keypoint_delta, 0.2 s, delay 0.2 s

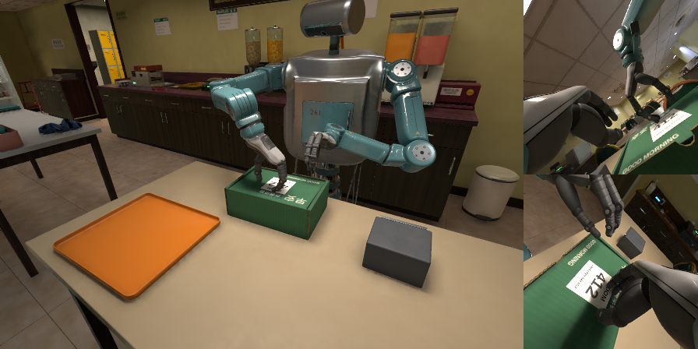R 5 341 637, -16 98 10, 82 19 -54, 44, tips 15 21 124, 21 82 127, 3 79 127. L 131 304 672, -38 55 -75, 23 84 50, 16, tips 15 -32 124, 21 -63 125, 4 -62 126. Base. Camera 458, -1 45 89, 100 3 0

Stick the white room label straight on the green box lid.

R503510505504501498493499506t500501500i500488498m501498499 L579476439499497498501504503t500501500i500500500m500500500 B500500500
